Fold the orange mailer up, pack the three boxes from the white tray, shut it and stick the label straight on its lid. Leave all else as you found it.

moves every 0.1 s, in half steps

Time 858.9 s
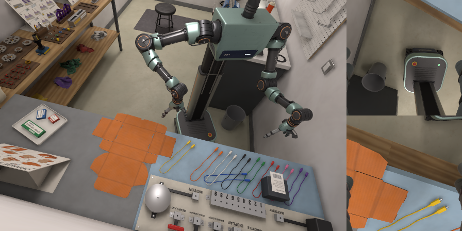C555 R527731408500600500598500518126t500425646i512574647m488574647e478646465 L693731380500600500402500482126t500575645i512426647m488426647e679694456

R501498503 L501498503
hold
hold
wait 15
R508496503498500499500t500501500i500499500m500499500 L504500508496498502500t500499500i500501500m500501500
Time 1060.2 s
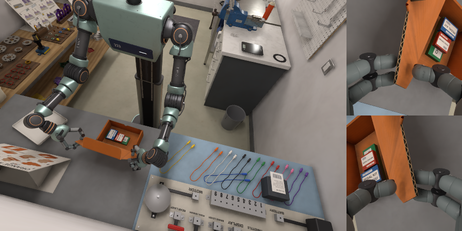C555 R398727352568573493449540424015t500483630i512515630m488515630e387675430 L469726331444578526486460591015t500517629i512486631m488485631e521677394

Rt500503500i500495500m500495500 Lt500497500i500505500m500505500
Rt500504500m500495501 Lt500496500i500505500m500505500
Ri500495500m500495500 Lt500496500i500505500m500505500
Rt500504500i500495500m500495500 L501498506t500496500i500505500m500505500
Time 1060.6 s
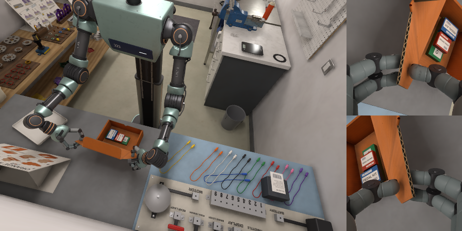C555 R398727352568573493449540424006t500487630i512510630m488510631e387675430 L469726331444578526486460591005t500513630i512491631m488491631e521678394

Rt500504500m500494500 Lt500496500i500505500m500505500
Rt500504500i500495501m500495500 Lt500496500i500504500m500504500
Rt500500499i500498500m500499499 Lt500500499i500501499m500501499
R502498501t500501498i500499499m500499498 Lt500498498i500502498m500502498
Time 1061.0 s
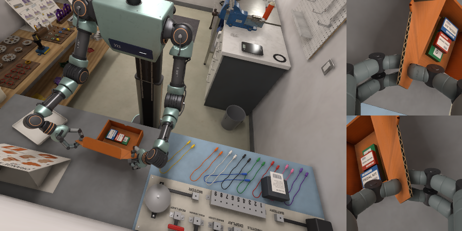C555 R398727351568573493449540424002t500488630i512507631m488507631e387675430 L469726331444578526486460591002t500512630i512493631m488493631e521678394

Rt500503497i500498497m500498497
Ri500499498m500498498 Lt500496498i500503498m500503498
Rt500504498i500498499m500497499 L499496504
hold
hold
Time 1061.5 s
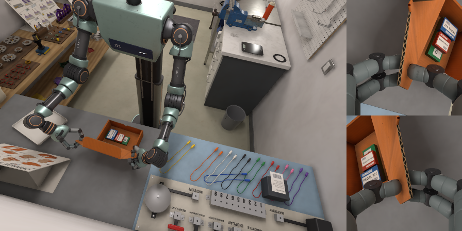C555 R398727352568573493449540424002t500489629i512508630m488507631e387675430 L469726332444578526486460591001t500511629i512494631m488494630e521678394

hold
R506490516498512506500 L502490518490492500500
R511480530495522514500 L507482536483484500500
R518474544496530517500 L508476552483478500500
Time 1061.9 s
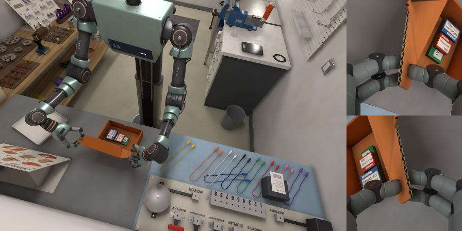C555 R398726353564576487442536427001t500489629i512507630m488507631e388679437 L470724334442580519481465592000t500511629i512493631m488494630e524682401

R525474549498538513500 L505476557490468500500
R532476549500544507500 L497482557499458502500
R537480545503548499500 L493486553504452505500
R539484542502550494500 L490490554505452511500
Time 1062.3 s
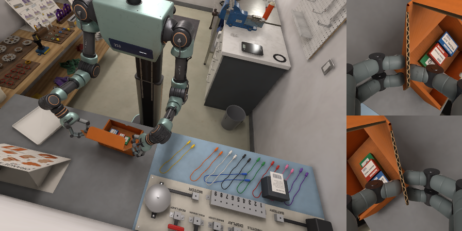C555 R403721363552580470421532447000t500490629i512506630m488508631e395687455 L470720344439580500458468585000t500511629i512494630m488494630e529688419

R540490540495548487500t500501500m500495497 L490494554499458519500
R542496541484542481500 L489500555492464529500
R544500542473538479500 L487504557486468534500
R542506541468534480500 L489508555481472535500i500505498m500502500
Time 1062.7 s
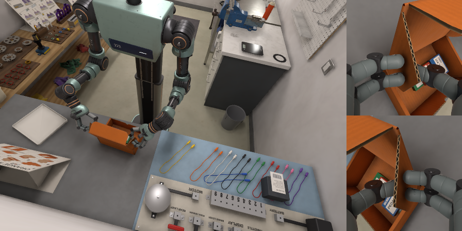C555 R411719370548571448412537469002t500489630i512507630m488508630e403689477 L468720354430568479442462572003t500513631i512491631m488493630e534689441

R540512537463532479500 L488514550476474535500
R536518532459528482500 L487518544475476533500
R529524532457518492500 L493522542469484527500
R522530532454510503500t500506496m500497499 L500528539460494519500t500492494m500501501
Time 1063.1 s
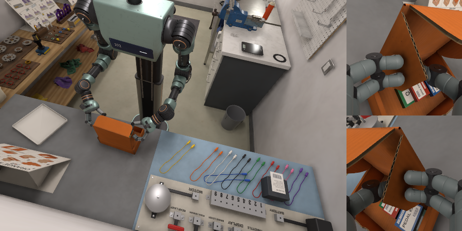C555 R418721377542547423411539475006t500485632i512508629m488508630e415685498 L466722363422545457439462570006t500515633i512491630m488493630e536684463

R516534530457504509500 L503530534459500513500
R512536528462502510500 L504532529462500510500
R510538524463500511500 L503534524463502508500i500505501
R507540522464498514500t500508495i500499502m500497501 L504534519463504508500
